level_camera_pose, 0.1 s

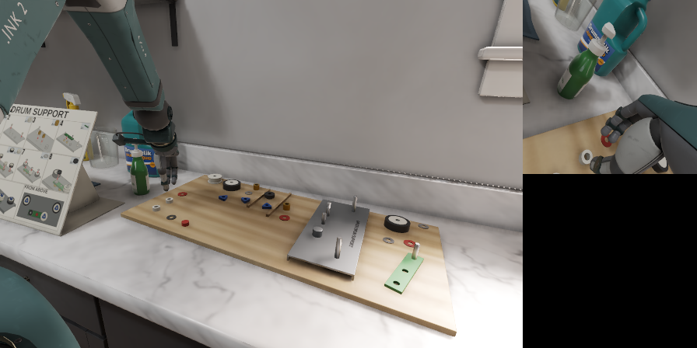R -250 291 722, 0 100 0, -4 0 100, 31, tips 15 24 125, 23 70 126, 7 70 125. Base. Camera 362, 1 34 94, 100 -3 0
R437573431500600500496500600031t500500500i500500500m500500500 B500500500

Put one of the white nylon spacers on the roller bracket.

R437578430500600500496500600031
